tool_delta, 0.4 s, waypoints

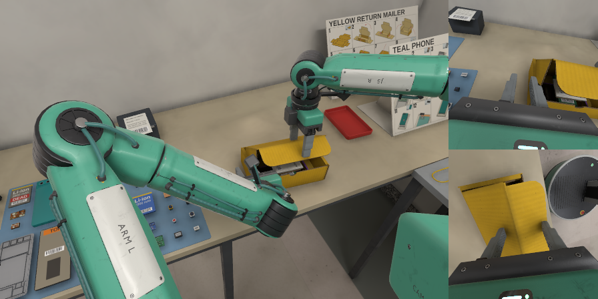R 185 534 556, 3 99 -11, 22 -11 -97, 67. L 35 568 494, -22 40 89, 97 -1 25, 24. Base. Camera 687, -2 70 71, 100 3 0

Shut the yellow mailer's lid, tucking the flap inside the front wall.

R499500501500500500499 L541445550501442503520 B500500500
